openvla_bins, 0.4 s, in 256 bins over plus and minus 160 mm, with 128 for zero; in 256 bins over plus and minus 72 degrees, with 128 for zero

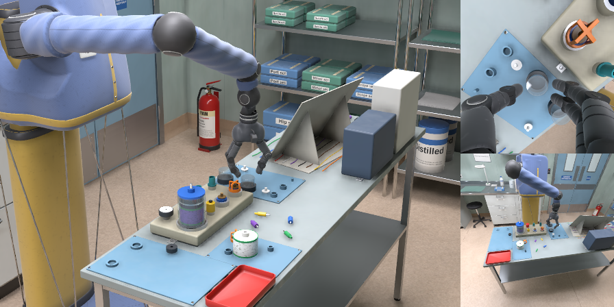R 61 54 2520, 0 92 38, -99 7 -16, 54, tips 0 -39 176, 15 37 177, -15 38 178. Base. Camera 1052, 0 -92 -38

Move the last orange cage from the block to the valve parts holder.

121 112 97 127 148 136 72 128 136 126 128 122 127 128 122 127 128 128 128
